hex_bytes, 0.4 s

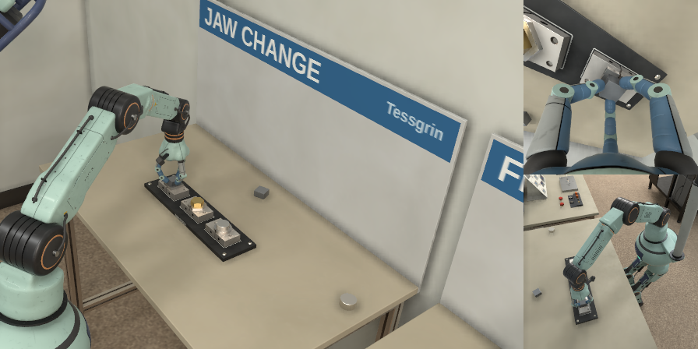R -204 1065 1664, 0 100 2, -62 -2 78, 28, tips 0 -18 145, 21 11 146, -21 11 146. Base. Camera 1128, 4 53 85, 100 -7 0

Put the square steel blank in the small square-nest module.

800802830800800800E7C8007ED80B82B81881F7C7813815800800800
